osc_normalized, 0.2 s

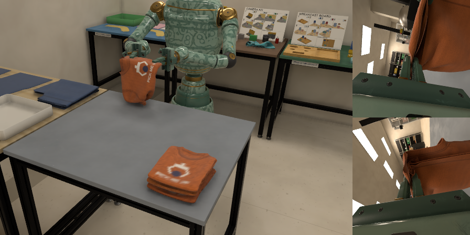R 711 -65 222, 96 27 0, 0 1 -100, 8. L 714 68 220, 97 -26 0, 0 0 -100, 7. Base. Camera 2030 778 686, -81 -36 -45, -42 91 3

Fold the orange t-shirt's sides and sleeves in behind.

[0.077, 0.003, 0.020, 0.000, 0.000, 0.000, 0.87, 0.076, -0.001, 0.020, 0.002, 0.015, -0.001, 0.92, 0.000, 0.000, 0.000]
